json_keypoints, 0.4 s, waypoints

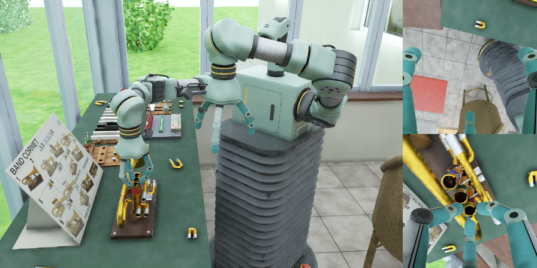R 622 -96 162, 0 0 -100, 24 97 0, 23, tips 0 -20 146, 17 10 147, -17 10 146. L 516 153 361, 0 0 -100, 0 -100 0, 142, tips 0 82 147, 71 -41 147, -71 -41 147. Base. Camera 1134 663 735, -66 -62 -43, -69 73 0
{"right": {"points": [622.5, -96.3, 281.5, 617.3, -117.1, 161.5, 627.5, -74.8, 161.6], "thumb": [0.0, -19.7, 146.2], "index": [17.3, 9.7, 146.8], "middle": [-17.0, 9.8, 146.3]}, "left": {"points": [516.6, 153.4, 480.8, 516.5, 72.2, 360.9, 516.4, 234.3, 360.8], "thumb": [0.0, 82.0, 146.6], "index": [71.1, -41.0, 146.5], "middle": [-71.1, -41.0, 146.5]}, "base": [0.0, 0.0, 0.000]}

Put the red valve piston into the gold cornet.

{"right": {"points": [611.0, -149.6, 296.7, 604.4, -170.0, 176.7, 617.5, -129.0, 176.7], "thumb": [0.0, -19.9, 146.2], "index": [16.3, 9.7, 146.8], "middle": [-17.1, 9.3, 146.2]}, "left": {"points": [516.6, 153.8, 480.8, 516.4, 72.7, 360.7, 516.4, 234.8, 360.8]}, "base": [0.1, 0.0, 0.000]}
